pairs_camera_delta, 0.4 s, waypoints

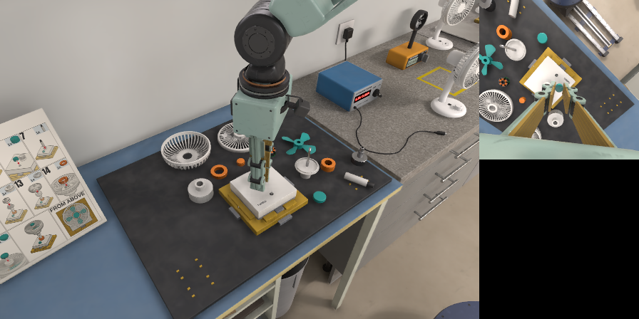R 47 41 775, 1 73 69, -35 65 -68, 20. Camera 689, -2 -72 -69

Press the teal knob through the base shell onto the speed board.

position x=+28 y=+11 z=+13 rotation rx=-0.2 ry=-12.3 rz=-12.6 grip=-9
